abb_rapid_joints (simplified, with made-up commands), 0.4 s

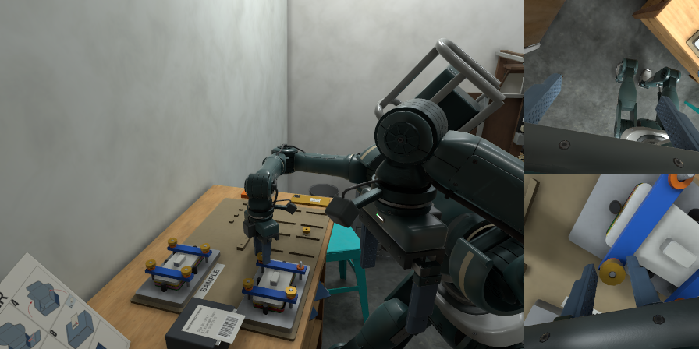R joints 87 42 -81 110 -90 98 50, 422 -155 79, -1 0 -100, -31 95 0, 35. L joints 152 60 -111 104 -52 114 -133, 331 301 335, 0 0 -100, 0 -100 0, 110. Torso joints 304. Base. Camera 549 628 649, -16 -91 -39, -98 18 -3
T_ROB_R: MoveAbsJ [86.8,42.2,-80.9,110.4,-89.6,97.7,50.1], v10, fine, tool0;
T_ROB_R: g_MoveTo 35.4;
T_ROB_L: MoveAbsJ [152.1,59.7,-111.4,104.3,-51.6,114.4,-132.8], v10, fine, tool0;
T_ROB_L: g_MoveTo 110.0;
Set_torso [303.7];
Set_base [0.0,0.0,0.0];

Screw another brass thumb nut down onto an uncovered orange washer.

T_ROB_R: MoveAbsJ [86.8,42.2,-80.7,110.2,-89.4,97.8,0.6], v10, fine, tool0;
Set_base [-0.1,0.0,0.0];
